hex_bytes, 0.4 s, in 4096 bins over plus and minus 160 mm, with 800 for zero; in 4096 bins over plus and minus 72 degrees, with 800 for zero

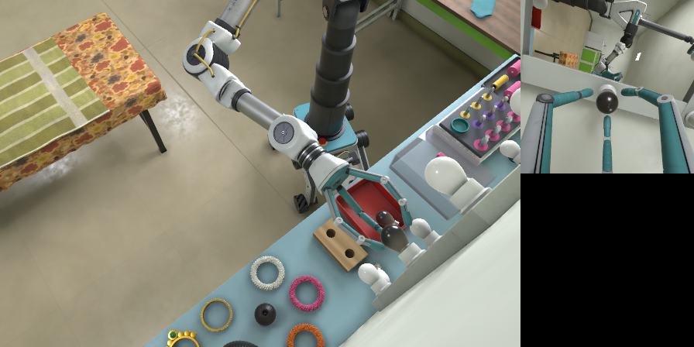R 217 735 256, 62 0 -78, -18 -97 -14, 63, tips 0 -38 200, 33 19 200, -33 19 199. Base. Camera 1194, -3 88 47, 100 4 0

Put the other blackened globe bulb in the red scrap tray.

7FD8098087FC7FED12C3D8008687F07837BF7E68787B77F4800800800
